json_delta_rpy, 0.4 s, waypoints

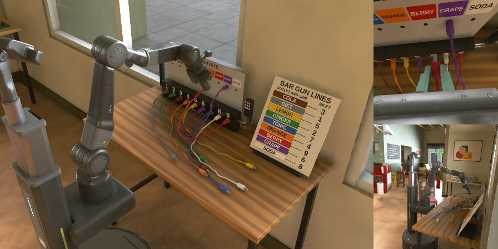R 668 -70 225, 49 -2 -87, -2 -100 1, 16. Base. Camera -513 -1095 1061, 59 58 -56, 70 -72 0

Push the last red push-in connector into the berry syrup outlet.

{"arm": {"position": {"x": 55.2, "y": 14.2, "z": -15.3}, "rotation": {"roll": 0.4, "pitch": -0.4, "yaw": 0.6}, "grip": 0.00}, "base": {"forward": 0.2, "left": 0.0, "turn_left": 0.0}}
